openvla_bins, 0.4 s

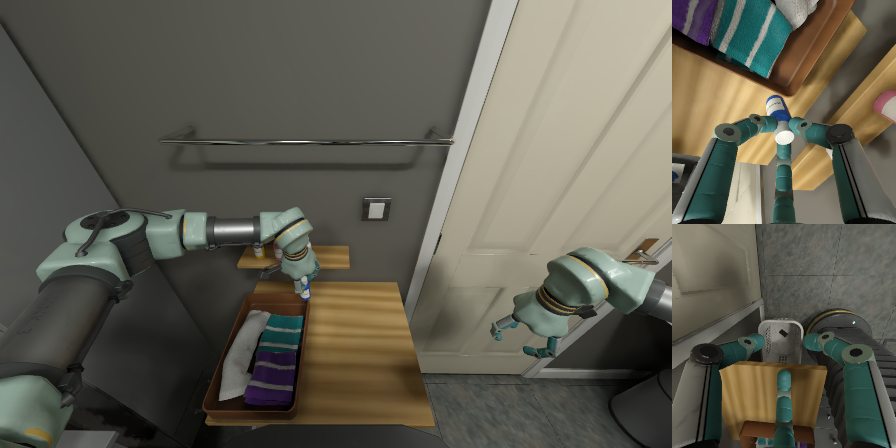R 423 266 533, 0 76 65, -51 56 -65, 51, tips 0 -34 147, 29 17 146, -29 17 147. L -96 164 653, 0 65 76, -86 -38 33, 18, tips 0 15 146, 15 -8 146, -16 -9 146. Base. Head 0 35. Camera 708, 0 -82 -58

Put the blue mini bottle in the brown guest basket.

128 128 128 128 128 128 93 128 128 128 128 128 128 128 128 128 116 154 163 121 128 128 4 128 128 128 128 128 128 128 128 128 128 128 128 128 128
